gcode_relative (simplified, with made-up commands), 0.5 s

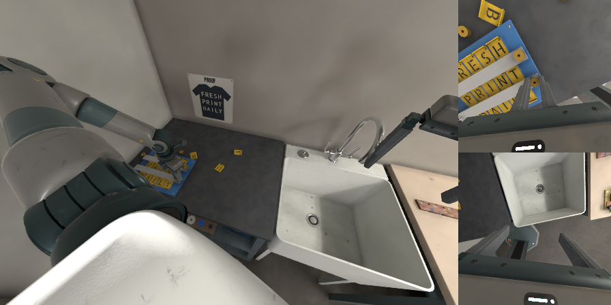R 504 -138 416, 0 0 -100, 0 -100 0, 128. L 277 515 46, 1 0 -100, 1 -100 0, 22. Base. Head 39 48. Camera 116 52 705, 52 42 -75, 63 -78 0

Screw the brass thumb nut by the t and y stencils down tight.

T2 G91 G1 X0.1 Y-0.3 Z-0.3 A0.2 B0.2 C-59.1 S12.6
